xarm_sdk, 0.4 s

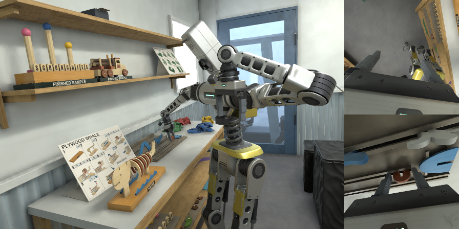R 46 -687 35, -15 16 -98, -75 -66 1, 56. L 248 328 390, 0 0 -100, 0 -100 0, 110. Base. Camera 756 973 553, -40 -90 -18, -91 41 -9
right.set_servo_cartesian([46.0, -686.5, 35.0, 179.7, 12.3, -48.6])
right.set_gripper_position(429)
left.set_servo_cartesian([248.2, 328.1, 390.1, 179.9, 0.0, 0.0])
left.set_gripper_position(850)
base.move(0.0, 0.0, 0.0)

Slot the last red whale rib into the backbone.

right.set_servo_cartesian([46.0, -686.6, 38.4, 179.6, 12.3, -48.6])
right.set_gripper_position(267)
